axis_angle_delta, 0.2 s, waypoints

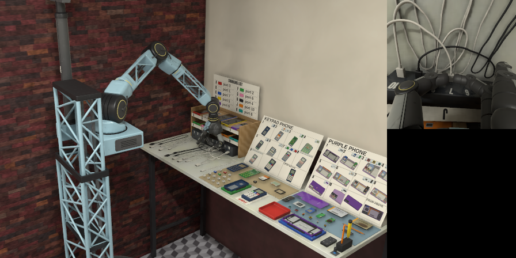R 809 138 34, 13 8 -99, -19 98 5, 7, tips 0 -17 158, 30 107 171, 0 13 161, -30 95 176. Camera -784 -1840 1063, 55 76 -34, 81 -58 1

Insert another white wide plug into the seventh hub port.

position: 0.6 0.1 0.0; rotation: 0.31 -0.71 -0.64 0.4; gripper: 0.0; thumb: 0.0 1.5 -1.0; index: 0.0 0.1 -0.1; middle: 0.0 -2.5 -1.6
